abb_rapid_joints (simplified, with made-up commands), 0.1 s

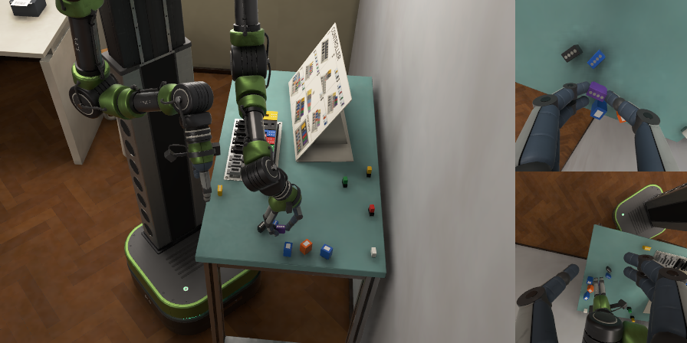R joints -22 -14 131 -28 -87 -139, 393 -152 271, 0 0 -100, -91 43 1, 64, tips 0 -41 145, 12 40 146, -12 40 146. L joints -33 14 64 -39 -83 -73, 505 28 61, 5 -4 -100, 41 91 -2, 19, tips 0 12 146, 12 -23 148, -12 -25 147. Torso joints 827. Base. Camera 1193 -630 1303, -53 43 -73, 63 78 1
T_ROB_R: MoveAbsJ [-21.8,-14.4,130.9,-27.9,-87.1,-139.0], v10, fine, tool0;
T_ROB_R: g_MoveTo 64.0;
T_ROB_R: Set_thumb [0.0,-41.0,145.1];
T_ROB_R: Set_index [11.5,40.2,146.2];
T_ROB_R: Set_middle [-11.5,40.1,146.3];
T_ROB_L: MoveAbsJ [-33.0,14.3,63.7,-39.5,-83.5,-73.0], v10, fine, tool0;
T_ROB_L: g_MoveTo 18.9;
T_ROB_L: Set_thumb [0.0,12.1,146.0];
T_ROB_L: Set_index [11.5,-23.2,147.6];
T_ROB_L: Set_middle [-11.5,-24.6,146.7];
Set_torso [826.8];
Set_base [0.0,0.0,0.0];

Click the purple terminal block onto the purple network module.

T_ROB_R: MoveAbsJ [-21.8,-14.4,130.9,-27.9,-87.1,-138.9], v10, fine, tool0;
T_ROB_R: g_MoveTo 63.6;
T_ROB_R: Set_thumb [0.0,-40.9,145.2];
T_ROB_R: Set_index [11.5,39.9,146.1];
T_ROB_R: Set_middle [-11.5,39.8,146.3];
T_ROB_L: MoveAbsJ [-33.8,2.5,83.8,-38.6,-90.6,-77.8], v1000, fine, tool0;
T_ROB_L: g_MoveTo 4.1;
T_ROB_L: Set_thumb [0.0,-3.5,139.5];
T_ROB_L: Set_index [11.5,0.8,139.1];
T_ROB_L: Set_middle [-11.5,-24.9,146.8];
Set_base [0.2,0.0,0.0];
